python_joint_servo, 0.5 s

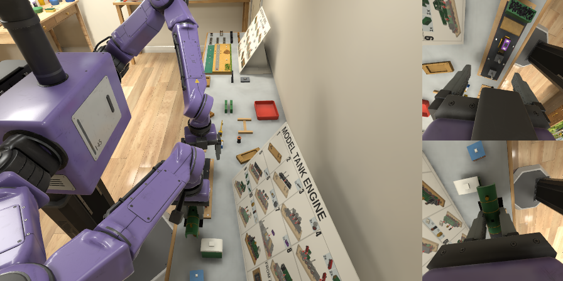R joints 110 52 64 128 -60 -89 8, 387 -156 111, 0 0 -100, -100 -2 0, 32. L joints 134 13 45 117 -41 -57 10, 390 50 115, 0 1 -100, -98 -20 0, 94. Torso joints 735. Base. Camera 479 -485 701, -8 72 -69, 100 7 -3
right.servo_j([1.913, 0.899, 1.122, 2.231, -1.055, -1.551, 0.142])
right.gripper.move(0.032)
left.servo_j([2.333, 0.230, 0.786, 2.047, -0.716, -0.994, 0.177])
left.gripper.move(0.094)
torso.move(0.735)
base.move(0.000, 0.000, 0.000)

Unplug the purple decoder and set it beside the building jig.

right.servo_j([1.914, 0.899, 1.123, 2.232, -1.054, -1.550, 0.143])
right.gripper.move(0.021)
left.servo_j([2.191, 0.038, 0.845, 1.911, -0.773, -0.942, 0.101])
